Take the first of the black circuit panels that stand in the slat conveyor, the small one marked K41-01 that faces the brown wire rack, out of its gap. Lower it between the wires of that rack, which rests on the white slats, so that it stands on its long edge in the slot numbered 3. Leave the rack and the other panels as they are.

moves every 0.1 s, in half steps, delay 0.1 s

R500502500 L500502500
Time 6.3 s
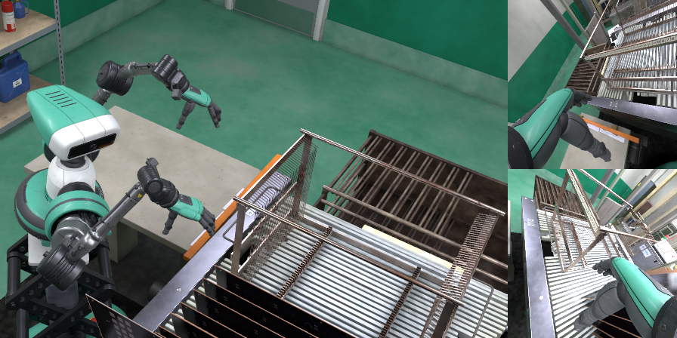C538 R490816581501600500597499525096t515488623i521606624m504606625r487607622l472604602e413827547 L491798676500600500403500474096t515512623i521394624m504394625r487393622l472396602e419794726

R499498501 L499498501
R497490500e503490497 L497490500e511498501
R496478498e504480496 L494478500e520492501
R496466498e502466496 L496466498e518482500
R497458500e499454499 L497458500501500499500e515474492
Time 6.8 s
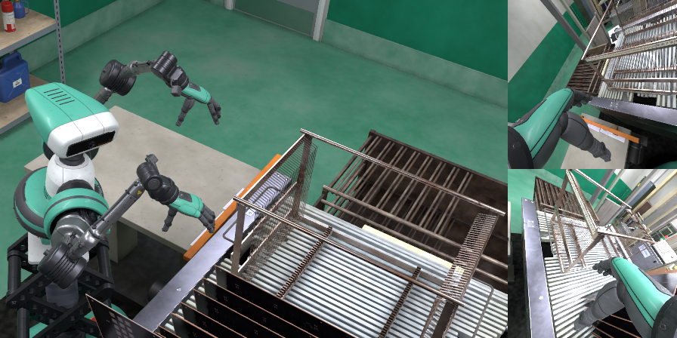C538 R490812581501600500597499525096t515488623i521606624m504606625r487607622l472604602e413825547 L490794676500600500403500474096t515512623i521394624m504394625r487393622l472396602e421793726

R497450500e496444501 L497448500e511470485
R497448500e494442503 L499450501e508468482
R500454500500500497500e493448501 L500456500e505466488
R501458501e494450500 L500458500e503464489
R500462500500500500500e496452498 L500462500e502464493
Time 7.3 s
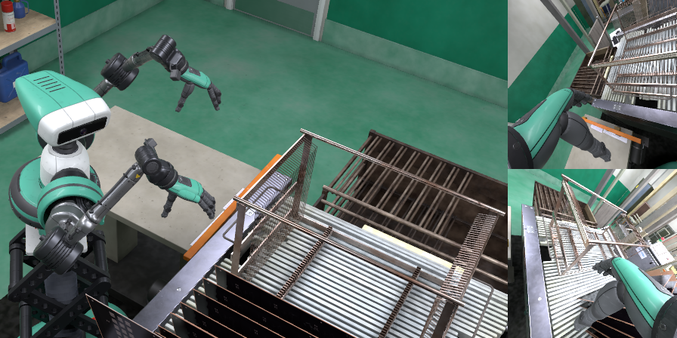C538 R489799581502600500597498525096t515488623i521606624m504606625r487607622l472604602e412812547 L490781675500600501403501474096t515512623i521394624m504394625r487393622l472396602e424786723

R500462500e497450500 L501462501e502464493
R500460500e496450501 L501460501e502464490
R501460501e496452501 L501462501e500464492
R501462501e496452501 L500464500e502464490
R500464500e497454500 L500464500e502464493
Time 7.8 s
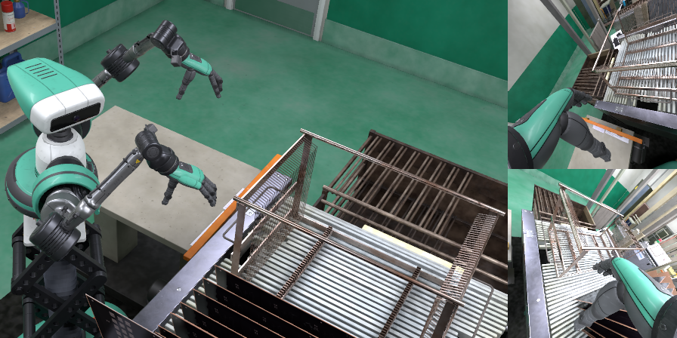C538 R489789581501600500597499525096t515488623i521606624m504606625r487607622l472604602e411800547 L490771676500600501403500474096t515512623i521394624m504394625r487393622l472396602e425777721

R500462500e497454500 L501462501e503464492
R500462500e500454500 L501462501e503464492
R501462501e500454500 L501464501499500501500e503464492
R501464501e500456500 L500466500e503464494
R501464501e500456500 L501464501e505464493
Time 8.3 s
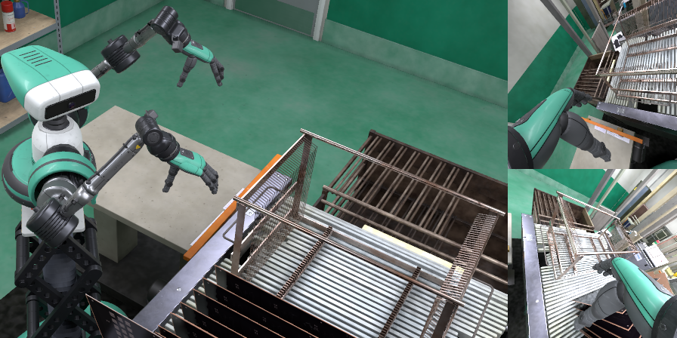C538 R490778581501600500597499525096t515488623i521606624m504606625r487607622l472604602e411788547 L490760676500600500403500474096t515512623i521394624m504394625r487393622l472396602e425768720

R500462500e500454500 L503462500e505464490
R501462499e500454500 L503462500e506466492
R501466499e501458499 L500466500e507468496
R500474500e504468496 L500474500e510472505
R500484503e504480496 L501486501e507480505
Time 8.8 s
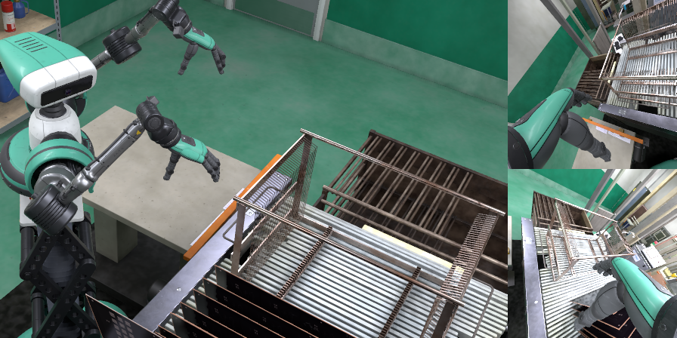C538 R490767581501600500597499525096t515488623i521606624m504606625r487607622l472604602e411777546 L491749676500600500403500474096t515512623i521394624m504394625r487393622l472396602e427759718

Re504490499 Le503490500
hold
R499502499
hold
hold
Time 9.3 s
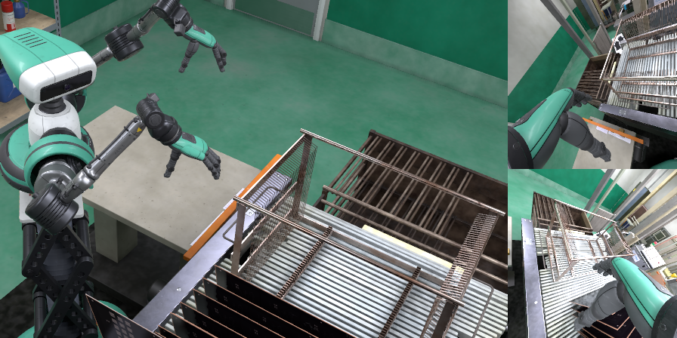C538 R490766581501600500597499525096t515488623i521606624m504606625r487607622l472604602e412776546 L491748676500600500403500474096t515512623i521394624m504394625r487393622l472396602e428757719

R503504494497498500500t500503501i500497501m500497500r500497500l500498501 L497500500
R509510486493492495500t500508501i500492501m500491500r500491500l500494503
R516520472488486492500t500512501i500489501m500488500r500488500l500492504
R522530459482480486500t500512500i500488500m500488500r500488500
R531542442475472482500t500511500i500489500m500488500r500488500l501495502
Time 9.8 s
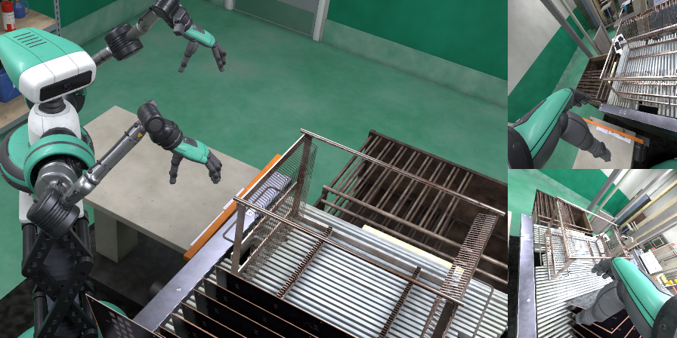C538 R493769577506600494595497532083t515498624i521595626m504596625r488596622l472598606e413779545 L491748676500600500403500474096t515512623i521394624m504394625r487393622l472396602e428757719

R538548431473468479500t500512500i500489500m500488500r500488500l501493503
R544550423469466477500t500514500i500489500m500488500r500488500l500488503
R547550420469464477500t500512500i500489500m500488500r500488500l500485502
R552548418467466478500t500504500i500498500m500499500r500495500l500490500
R557548414468468480500t501517497i500491499m500496499r500496500l500494499
